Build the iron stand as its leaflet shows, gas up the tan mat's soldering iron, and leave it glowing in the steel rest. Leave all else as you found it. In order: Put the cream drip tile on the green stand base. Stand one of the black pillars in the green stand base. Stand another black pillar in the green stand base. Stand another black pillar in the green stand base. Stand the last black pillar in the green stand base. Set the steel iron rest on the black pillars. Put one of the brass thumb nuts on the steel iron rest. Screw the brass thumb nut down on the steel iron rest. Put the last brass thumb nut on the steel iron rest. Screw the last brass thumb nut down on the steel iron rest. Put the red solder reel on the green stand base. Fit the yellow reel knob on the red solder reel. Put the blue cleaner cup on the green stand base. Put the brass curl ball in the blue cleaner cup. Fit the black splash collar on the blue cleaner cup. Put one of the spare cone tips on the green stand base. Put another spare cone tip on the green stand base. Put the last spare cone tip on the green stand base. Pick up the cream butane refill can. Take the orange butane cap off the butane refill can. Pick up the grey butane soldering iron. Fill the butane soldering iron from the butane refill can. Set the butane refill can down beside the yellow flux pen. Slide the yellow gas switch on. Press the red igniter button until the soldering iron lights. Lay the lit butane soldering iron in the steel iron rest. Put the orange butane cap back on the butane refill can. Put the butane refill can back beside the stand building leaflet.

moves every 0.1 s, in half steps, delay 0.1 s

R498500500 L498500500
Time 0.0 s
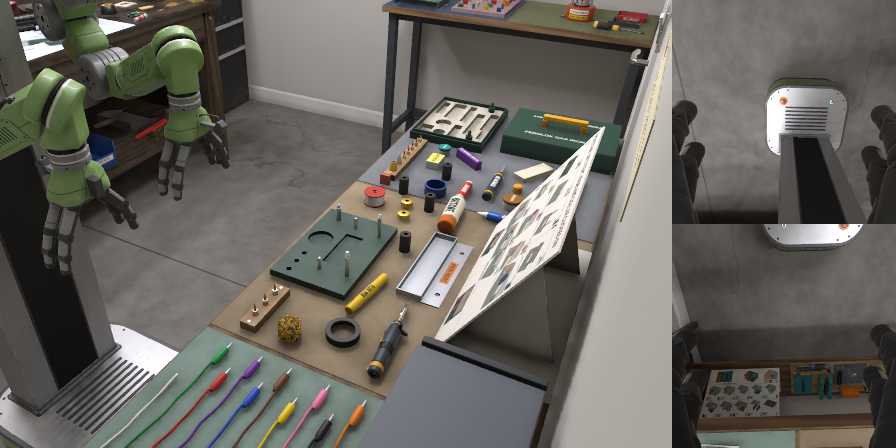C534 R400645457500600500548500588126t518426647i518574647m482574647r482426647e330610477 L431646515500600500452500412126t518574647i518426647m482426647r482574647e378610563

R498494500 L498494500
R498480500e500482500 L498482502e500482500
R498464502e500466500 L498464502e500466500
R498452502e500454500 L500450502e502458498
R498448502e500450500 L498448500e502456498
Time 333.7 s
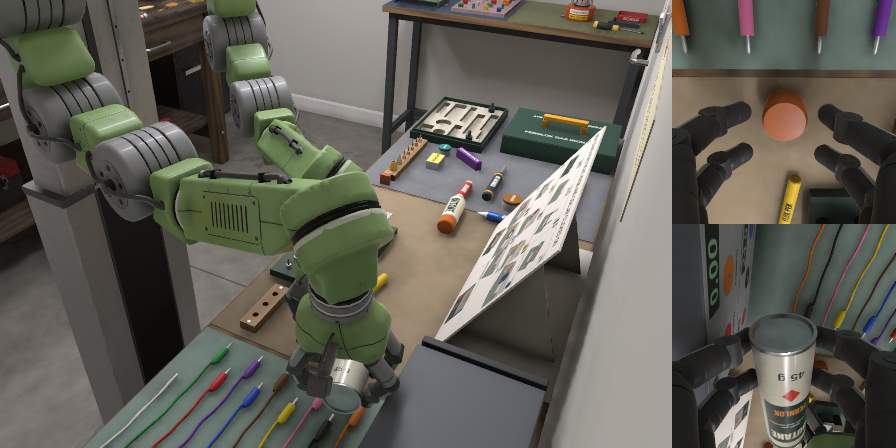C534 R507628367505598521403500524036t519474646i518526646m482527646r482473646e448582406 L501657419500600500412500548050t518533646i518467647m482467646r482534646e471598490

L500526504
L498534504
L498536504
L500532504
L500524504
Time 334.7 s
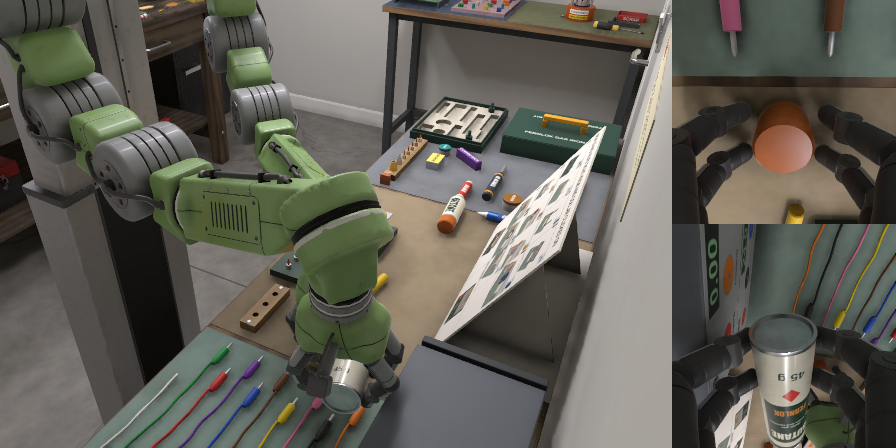C534 R507628367505598521403500524036t519474646i518526646m482527646r482473646e448582406 L501668419500600500412500548050t518533646i518467647m482467646r482534646e470601491

Lt500497500i500503500m500502500r500498500
Lt500495500i500505500m500505500r500496500
Lr500496500
Lt500495500i500505500m500505500r500496500
Lt500495500i500505500m500505500r500496500
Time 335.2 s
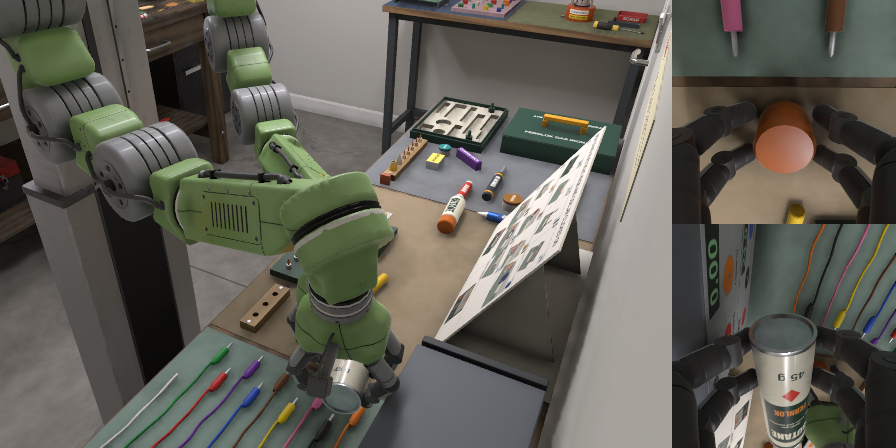C534 R507628367505598521403500524036t519474646i518526646m482527646r482473646e448582406 L501668419500600500412500548041t518528647i518471647m482471646r482530646e471601491

Lt500495500i500505500m500505500r500496500
Lt500495500i500505500m500504500r500496500
Lt500495500i500505500m500504500r500496500
Lt500495500i500505500m500504500r500496500
Lt500501500i500500499m500504500r500496500
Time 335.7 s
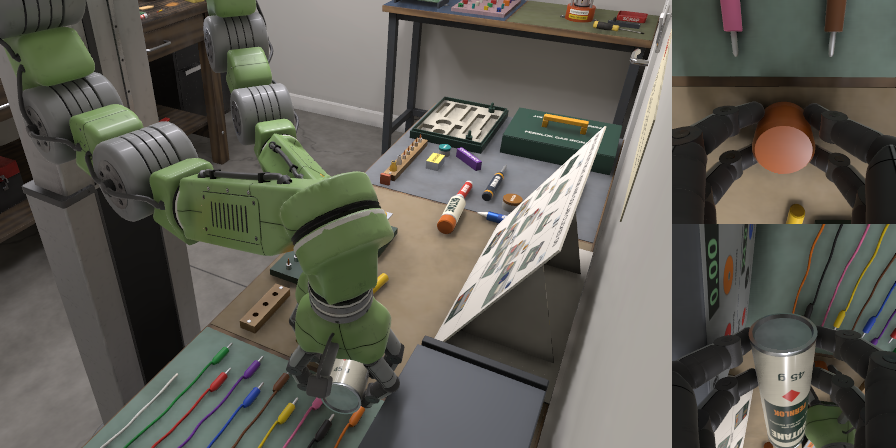C534 R507628367505598521403500524036t519474646i518526646m482527646r482473646e448582406 L501668419500600500412500548027t518521647i518478647m482477646r482524646e471601491

Lt500501500i500499500m500499501r500496501
Lt500499500i500501500m500501500r500501501
Lt500491497i500511497m500510497r500491497
Lt500486496i500519494m500518494r500484494
L500496502t500489496i500516495m500515495r500485495
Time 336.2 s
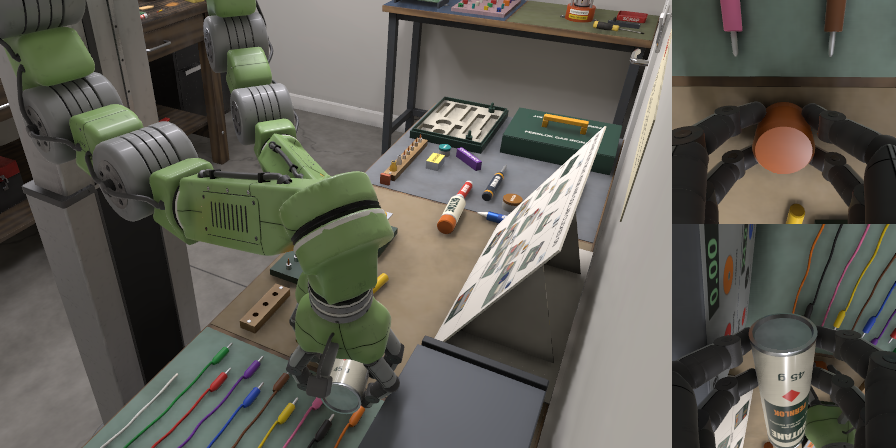C534 R507628367505598521403500524036t519474646i518526646m482527646r482473646e448582406 L501668419500600500412500548023t518519646i518480646m482480646r482522646e471601491

L500484504498500502500t500488496i500517494m500516494r500484495
L504470510492500504500m500515494r500485495
L516454528476496512500i500516494m500515494
L528438548456492524500t499488495i500517493m500516494r500484494
R500496506 L544430570434488534500t499486494i500520492m500518493r500482493
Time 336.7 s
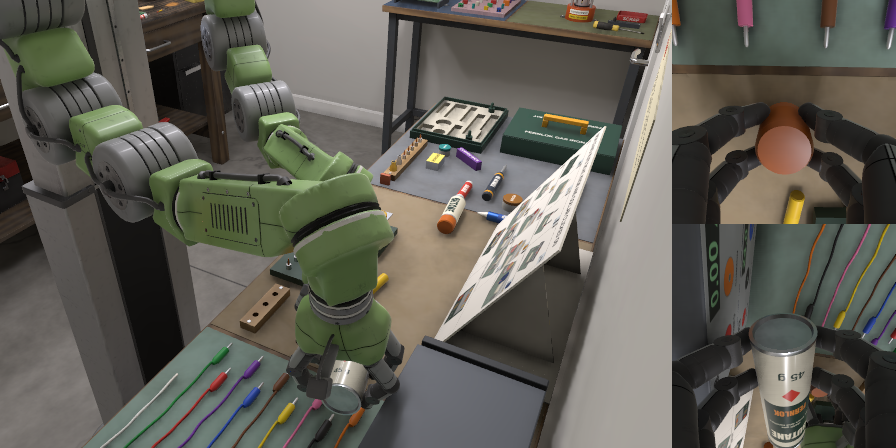C534 R507628367505598521403500524036t519474646i518526646m482527646r482473646e448582406 L504659423491598483411500546020t519518646i518482646m482482645r482519645e471603501

Re504496498 L554430586416484540500t499485494i500522491m500521492r500480492e482538624
Re502494498 L556432592406484540500i500521491e472538610
L556432590404484538500
L556432586402482536500
L554436580404482532500
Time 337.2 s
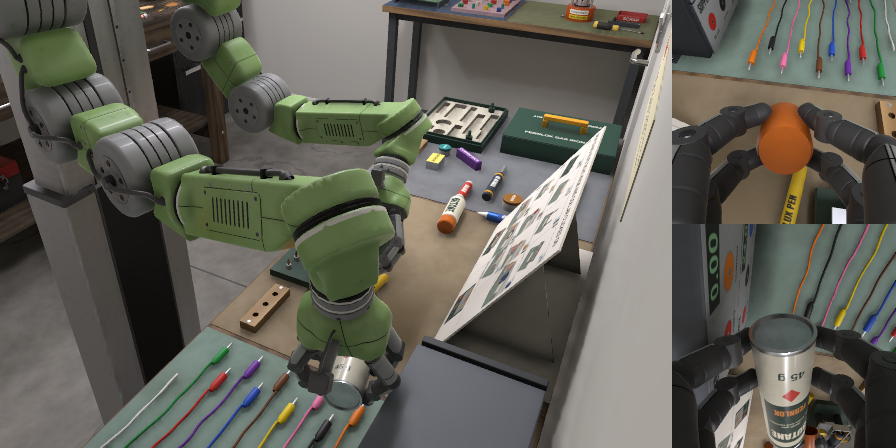C534 R507627368505598521403500525036t519474646i518526646m482527646r482473646e448581406 L516641442472556422406500534018t519517646i518483645m482483645r482519645e465610524

L542448560418484524500
R498498502 L528460536436488518500
R498498508 L514476510462494510500
R500498516 L502490496482498504500
R502498530
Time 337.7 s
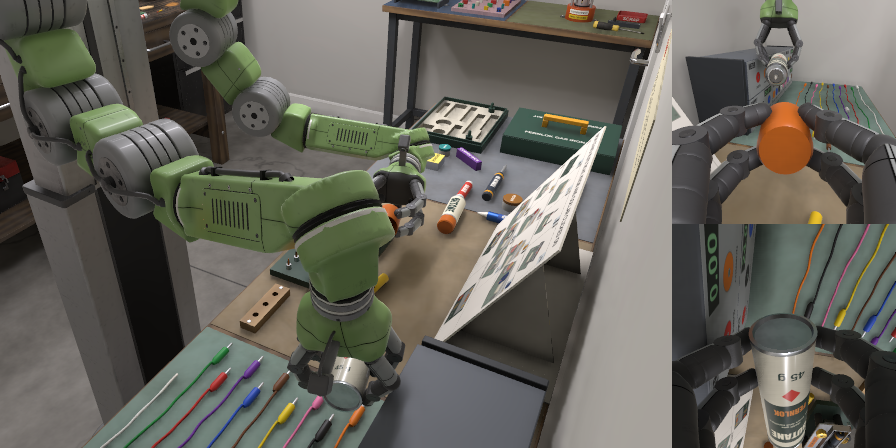C534 R507628368505598521403500525036t519474646i518526646m482527646r482473646e448582406 L525629451476501403403500524018t519517646i518483645m482483645r482519645e465613528

R504496544 L496498498
R506498560
R508498566
R510498570502498500500
R510498570
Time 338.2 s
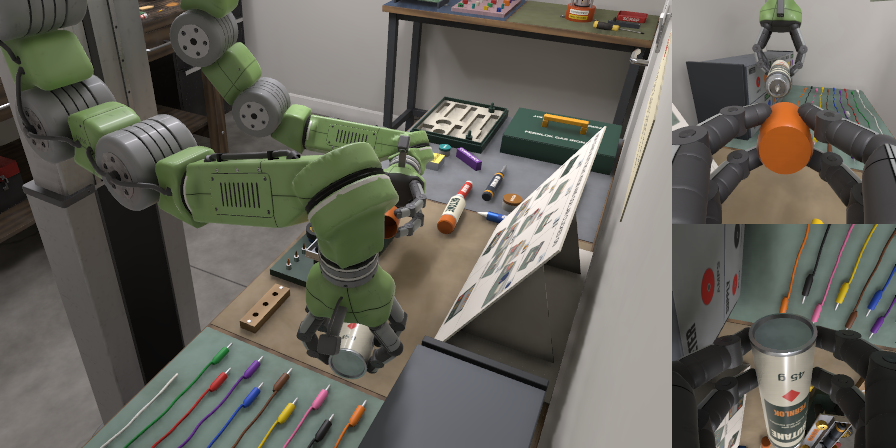C534 R510628381505598520403500524036t519474646i518526646m482527646r482473646e446583413 L524629450476500403403500524018t519517646i518483645m482483645r482519645e465613528

R510500568
R508500566
R508498564502500500500
R506498560
R504498546
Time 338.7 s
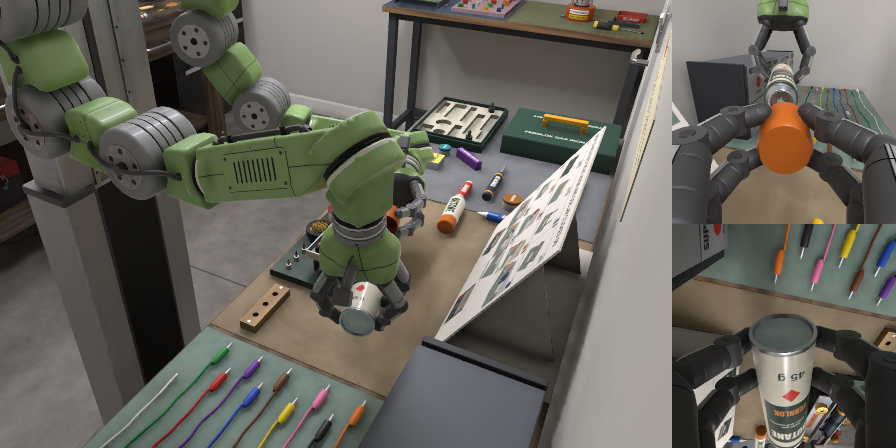C534 R513628399505598521403500524036t519474646i518526646m482527646r482473646e444585422 L524629450476500403403500524018t519517646i518483645m482483645r482519645e465613528

R502498530502500498500 Lt499485493i501520491m501519491r501481492
R500498514
R500498504502500500500 L498500500
hold
hold
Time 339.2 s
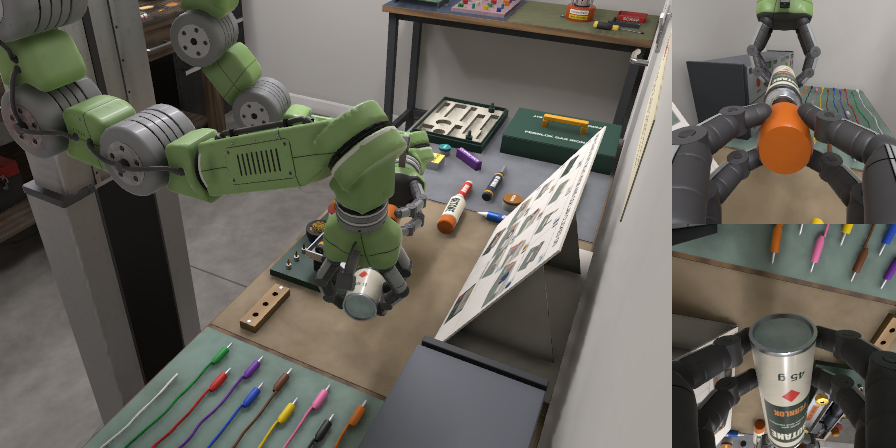C534 R513628404505597522403500524036t519474646i518526646m482527646r482473646e443585425 L524629450476500403403500524018t519517645i518483645m482483645r482519645e466613528

Li501520492m501519492r501481493
hold
hold
R496498500
Li501520492m501519492r501481493
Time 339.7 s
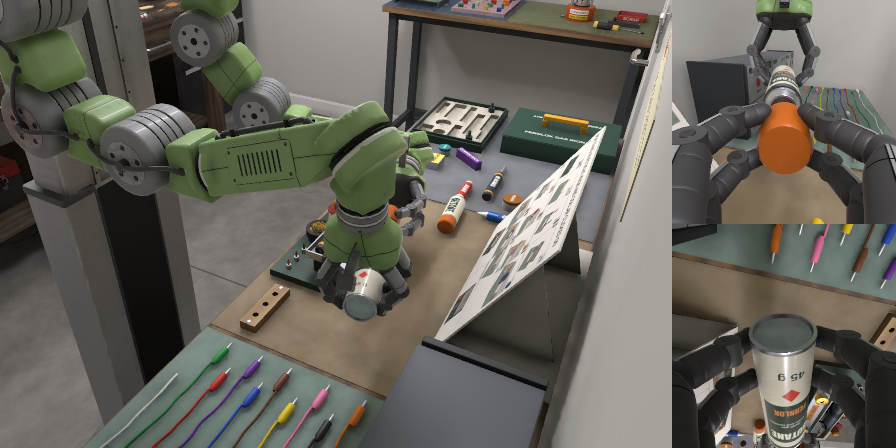C534 R513628404505597522403500524036t519474646i518526646m482527646r482473646e443585425 L524629450476500403403500524018t519517645i518483645m482483645r482519645e465613528

Li501521492m501519492r501481493
Li501521491m501519492r501481492
Li501521491m501519492r501481493
L498498496t499479490i501529486m501527487r501473488e504488498
L496498488498500502500t499478489i501530484m501528485r501471486
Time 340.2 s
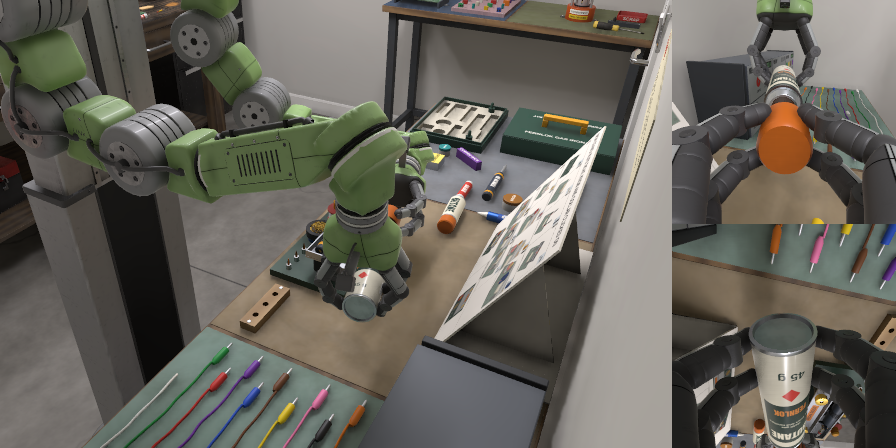C534 R513628404505597522403500524036t519474646i518526646m482527646r482473646e443585425 L524629450476500403403500524018t519517645i518483645m482484645r482519645e466613528

L494498476496500502500i501531484m501529485r501471486
L492500468496502500500i501530484m501529485r501472486
L492498464496502500500i501530484m501529485r501472486
L492498470i501530484m501529485r501472486
L492498478i502531484m502529485r502472487
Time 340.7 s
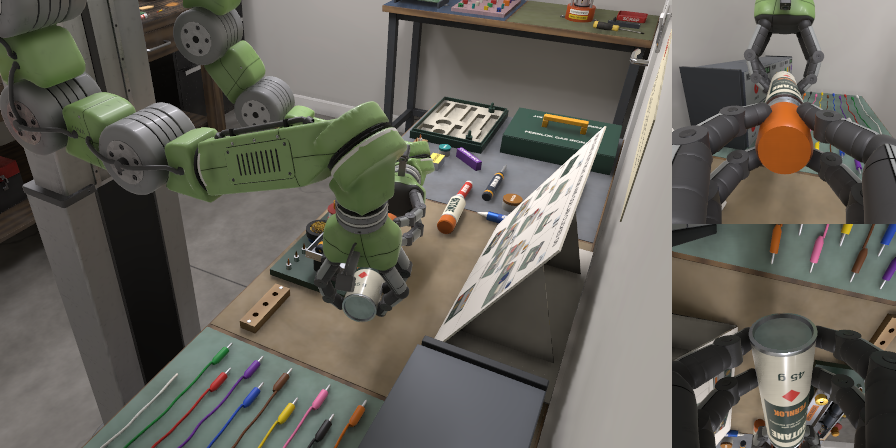C534 R513628404505597522403500524036t519474646i518526646m482527646r482473646e443585425 L523629442475497403403500525018t520516645i518483645m482483645r482518645e467612526

Ri501448467m501448467r501552466 L492498480i502531484m502529485r502472487
L492498480i502532483m502530484r502471486
L492498478i502532483m502530484r502471486
L494498478i502532483m502530484r502471486
L494498476i502532483m502530484r502471486
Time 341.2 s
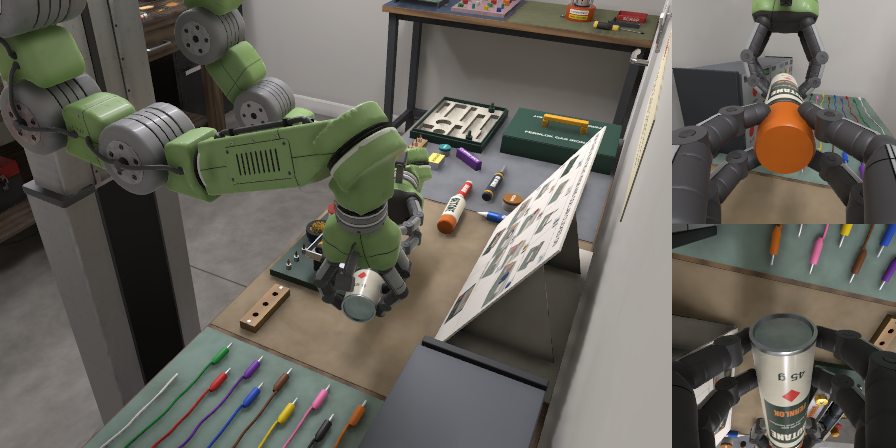C534 R513628403505597522403500524036t519474646i518526646m482527646r482473646e443585425 L522629437475497403403500525019t520517645i518482646m482483645r482519645e467612525

L492498474i502532483m502530484r502471486
Ri500447466r500552468 L490498476t498478490m500531484r500470485
L492496478
hold
hold
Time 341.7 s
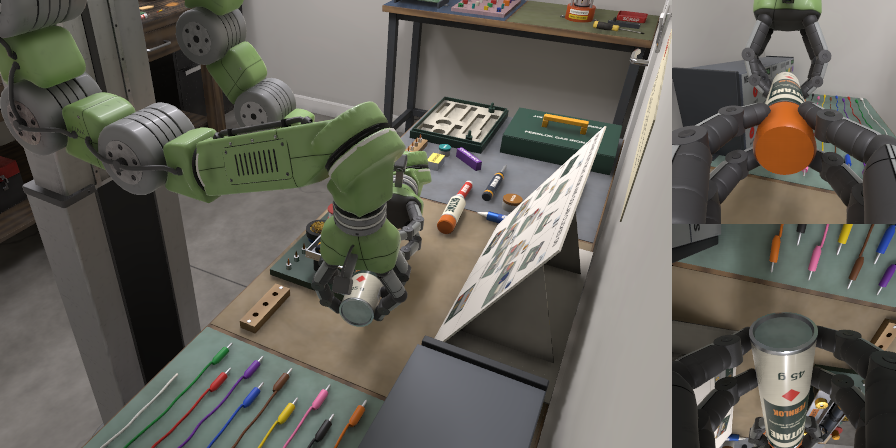C534 R512627401505598521403500525036t519474646i518526646m482527646r482473646e443584424 L521629435476497403403500525019t520517645i518482645m482482645r482519645e468612525

L492496484
hold
hold
L494496490
L496496496
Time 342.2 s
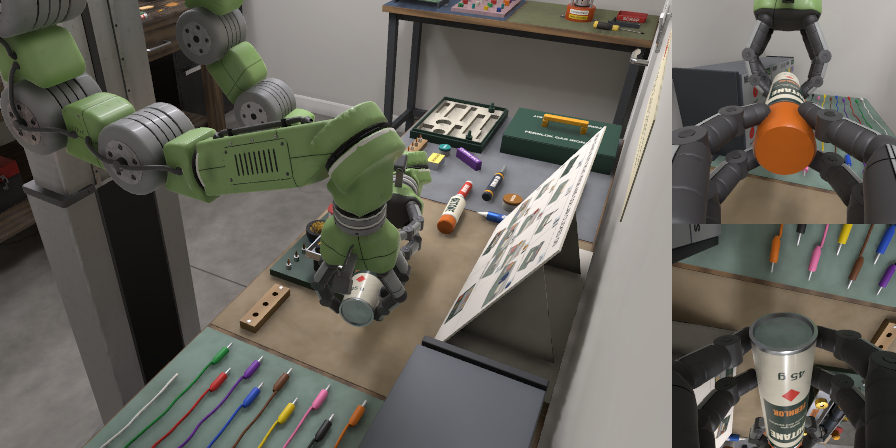C534 R512627402505598521403500525036t519474646i518526646m482527646r482473646e443584424 L521629435476497403403500525019t520517645i518482645m482482645r482519645e467612525

L498496506
L500498512
L500498514
L500498512
L500498508
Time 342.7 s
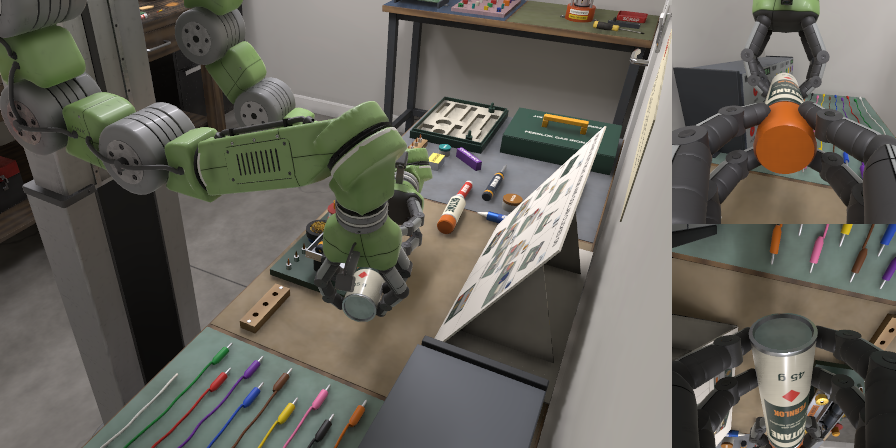C534 R513628404506597522403500524036t519474646i518526646m482527646r482473646e443585425 L522629438475497403403500525019t520518645i518482646m482483645r482519645e467612525

hold
hold
Lt499488495i500517493m500516493r500484494
Lt500499500i500501500m500501500r500499500
Lt500501500i500499500m500499500r500501500
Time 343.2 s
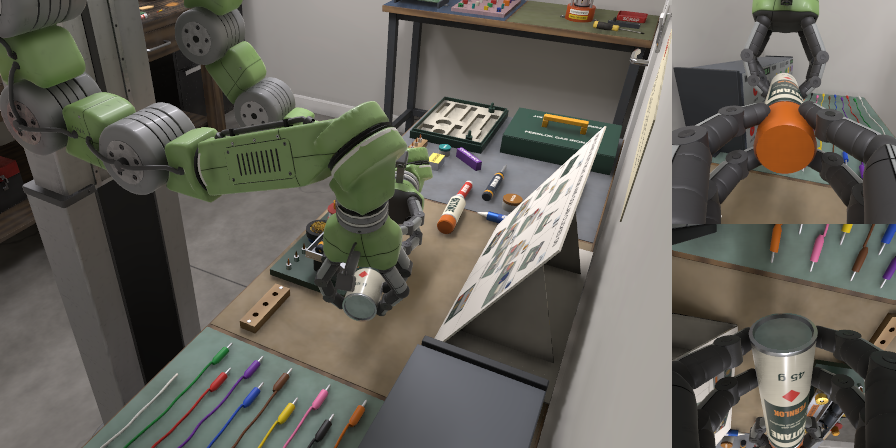C534 R513628404506597522403500524036t519474646i518526646m482527646r482473646e443585425 L522629438475497403403500525021t521518646i518481646m482482645r482520645e467612525

Lt500502500i500499500m500499500r500501500
Li500499500m500498500r500501500
Lt499502500i500498500m500498500r500502500
Lt498509500i500490500m500490500r500509500
Lt498514500i500485500m500485500r500514500
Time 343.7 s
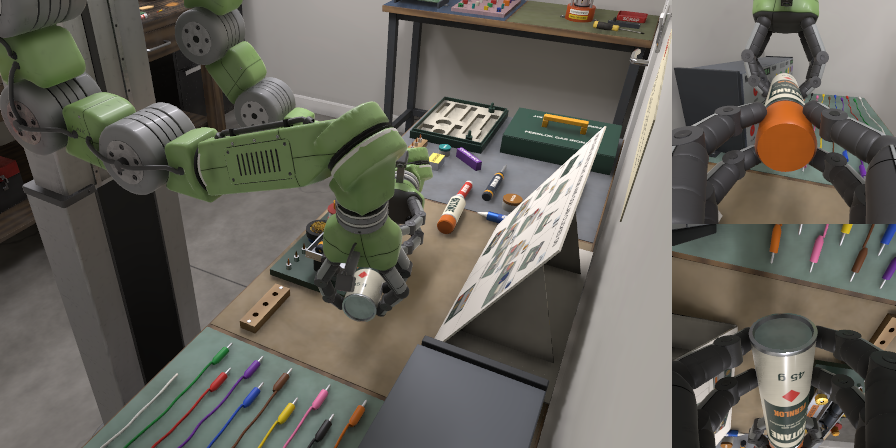C534 R513628404505597522403500524036t519474646i518526646m482527646r482473646e443585425 L522629438475497403403500525030t520523646i518477646m482477646r482525646e467612525

Li500489500m500488500r500513500
Lt499505500i500495500m500495500r500505500
Lr500499500
Lt500499500
hold
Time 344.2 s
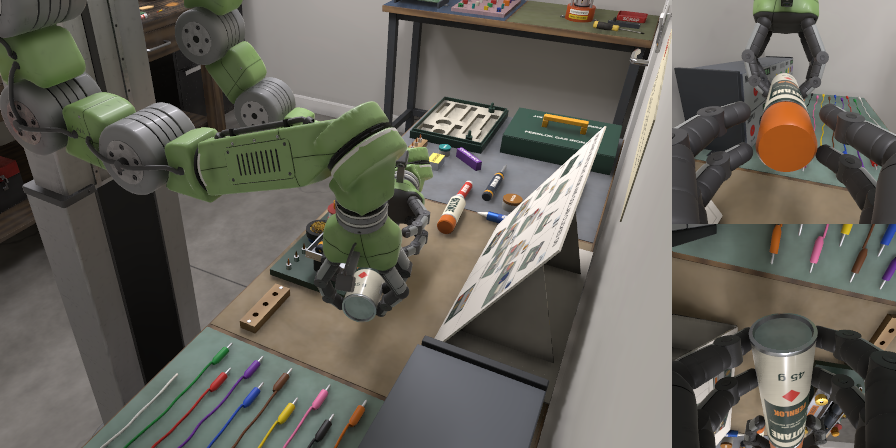C534 R513628404505597522403500524036t519474646i518526646m482527646r482473646e443585425 L522629438475497403403500525051t518534646i518467646m482467646r482534646e467612525

hold
L498500504
L500500508
L502500522
L506498540
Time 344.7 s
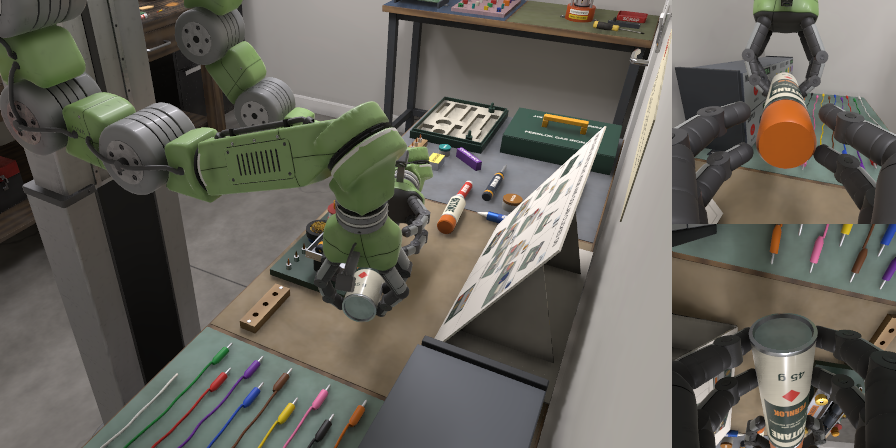C534 R513628404505597522403500524036t519474646i518526646m482527646r482473646e443585425 L522629439475497403403500525051t519534646i518467646m482467646r482533646e467612526

L514496558502500500500
R498498502500504500500 L524492574506496500500
R494500504500516500500 L536482584512492498500
R488504508502534502500 L546468588518486498500
R482508514504558504500 L554456590524482496500
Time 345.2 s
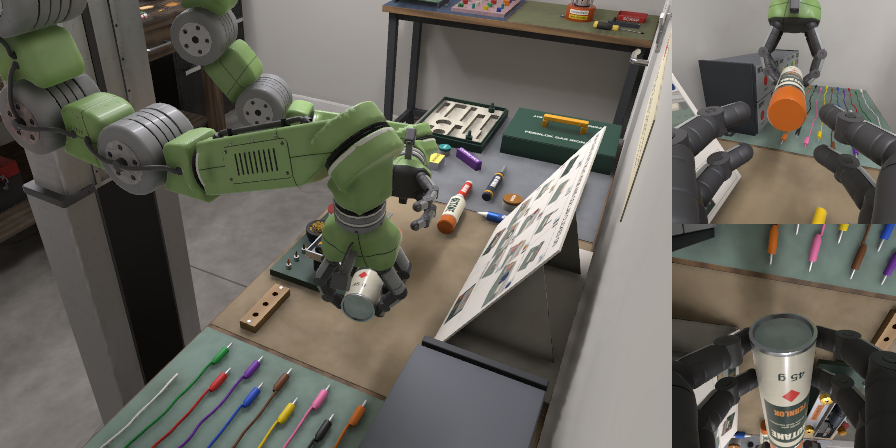C534 R512628404507597522407499536036t519474646i518526646m482527646r482473646e441586426 L531626459481505402402499519051t519534646i518467646m482467646r482533646e467611529

R476508520504580506500 L556450588530480496500
R472510524506594506500 L558448588530480496500
R472512524508598506500 L558452584530480498500
R474512524510600506500e446516530 L550460570526482498500
R474512524510600504500e446522530 L536468550518486498500
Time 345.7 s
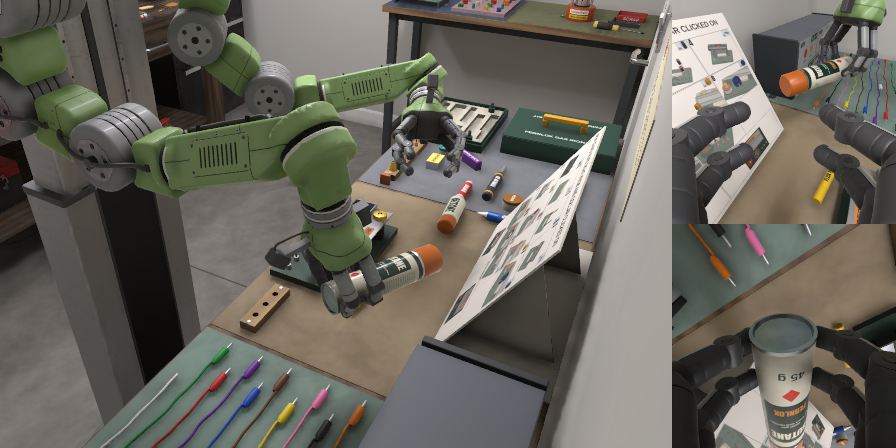C534 R506631410519597516463492592036t519474646i518526646m482527646r482473646e428589433 L546615481499530404400499501051t519534646i518467646m482467646r482533646e471606532

R474512522510600502500 L520482530510492498500
R474514522510600500500
R484516518510588498500 L500496502
R498522510508570498500
R522530498506548498500
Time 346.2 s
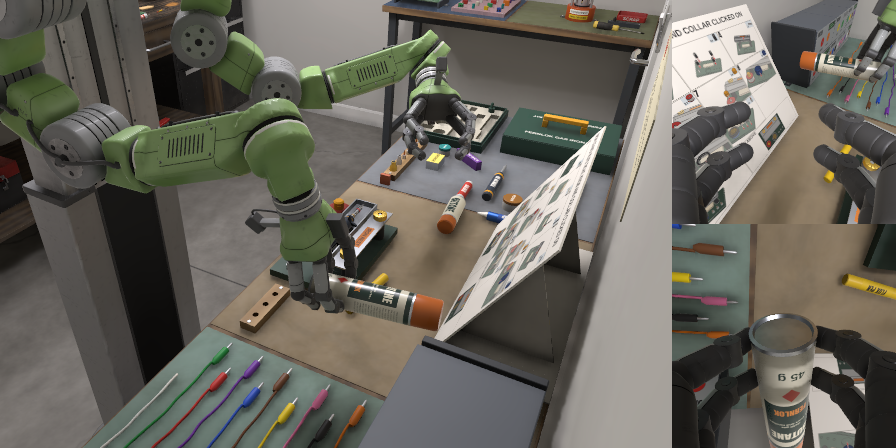C534 R503636414528596505542484589036t519474646i518526646m482527646r482473646e416592440 L549613485502534406400500498051t519534646i518467646m482467646r482533646e472605533

R546542488502526500500
R564548480500510500500
R570548476
R570548474
R568548474
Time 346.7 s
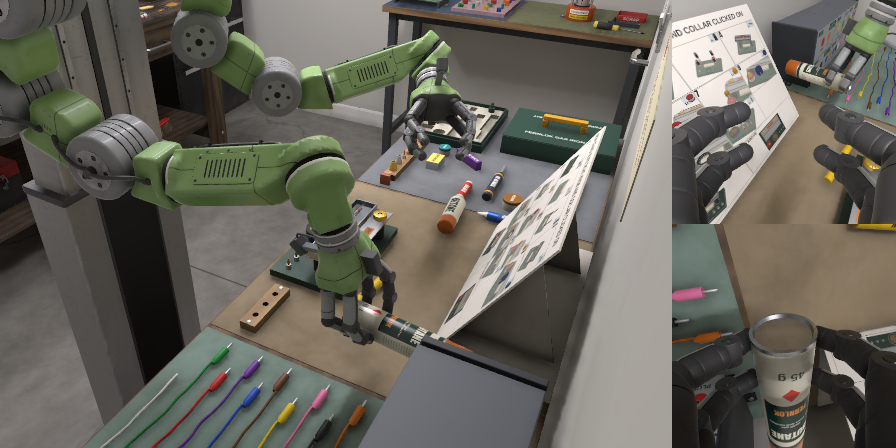C534 R517647410528596502553483583036t519474646i518526646m482527646r482473646e426594437 L549613485502534406400500497051t519534646i518467646m482467646r482533646e472605533

R566546474
R564542476
R554536480
R538526486
R520512492
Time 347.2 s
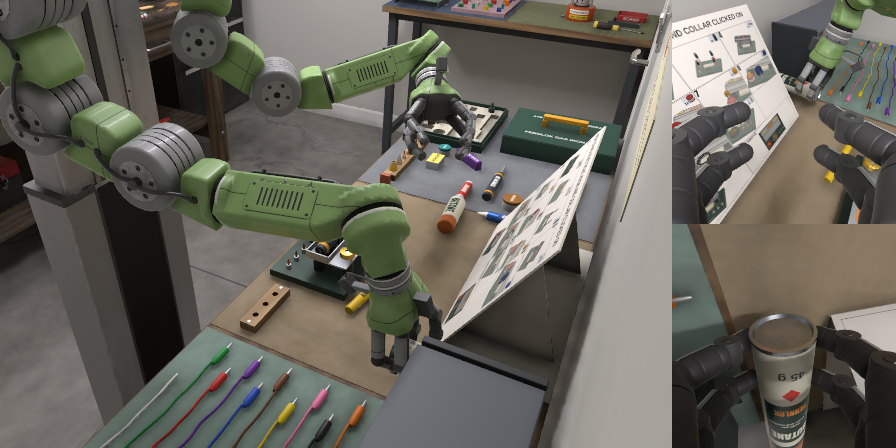C534 R533659404528596502553483583036t519474646i518526646m482527646r482473646e442594430 L549613485502534406400500497051t519534646i518467646m482467646r482533646e472605533

R506502498
hold
hold
hold
hold
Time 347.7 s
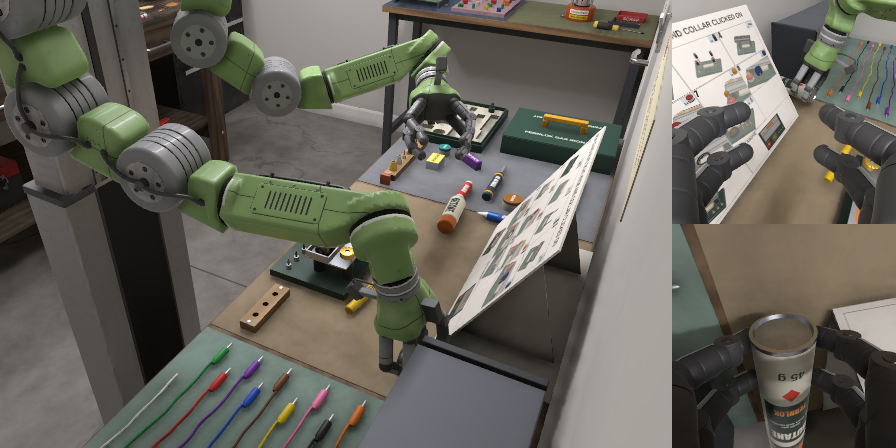C534 R535660404528596502552483584036t519474646i518526646m482527646r482473646e445594429 L549613485502534406400500498051t519534646i518467646m482467646r482533646e472605533

hold
R498500498 L496498498
R498500498 L496498496
R498498498
hold
